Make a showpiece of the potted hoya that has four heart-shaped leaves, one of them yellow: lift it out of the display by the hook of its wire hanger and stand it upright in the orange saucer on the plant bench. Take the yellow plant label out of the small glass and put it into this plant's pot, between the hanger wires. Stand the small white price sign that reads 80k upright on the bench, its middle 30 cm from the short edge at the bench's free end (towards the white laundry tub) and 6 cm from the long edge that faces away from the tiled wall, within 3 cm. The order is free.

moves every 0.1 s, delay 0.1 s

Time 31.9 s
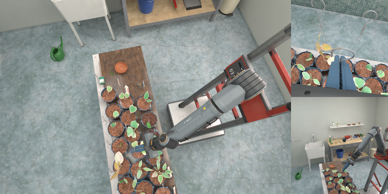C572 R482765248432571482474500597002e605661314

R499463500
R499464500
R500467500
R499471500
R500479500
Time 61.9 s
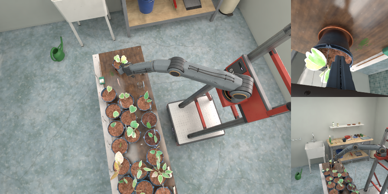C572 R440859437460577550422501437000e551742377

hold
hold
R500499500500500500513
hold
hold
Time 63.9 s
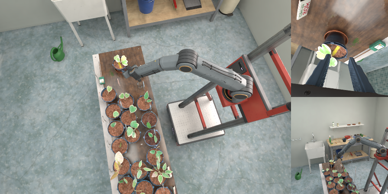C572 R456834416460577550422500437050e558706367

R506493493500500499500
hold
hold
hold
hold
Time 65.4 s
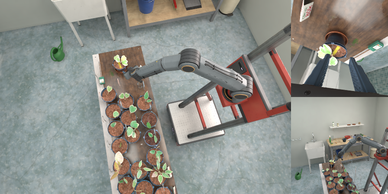C572 R458831414460577550422501437050e560701365

hold
hold
hold
hold
hold
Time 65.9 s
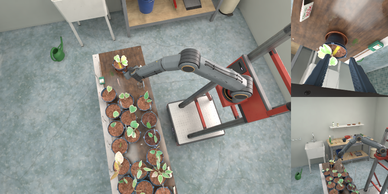C572 R458831414460577550422501437050e560701365

done
